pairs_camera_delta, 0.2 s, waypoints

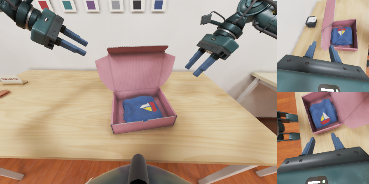R 215 -90 365, -48 70 52, -6 -62 78, 55. L -212 -171 352, 66 25 71, 13 89 -44, 43. Base. Head 0 38. Camera 1191, 0 -79 -62

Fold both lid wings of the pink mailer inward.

R: position x=+10 y=-27 z=+2 rotation rx=+0.0 ry=-1.8 rz=+3.1 grip=-6 | L: position x=-7 y=-3 z=+6 rotation rx=-8.0 ry=+0.1 rz=+0.7 | base forward=+0 left=+0 turn_left=+0.0 | head pan=+0.0 tilt=+0.2
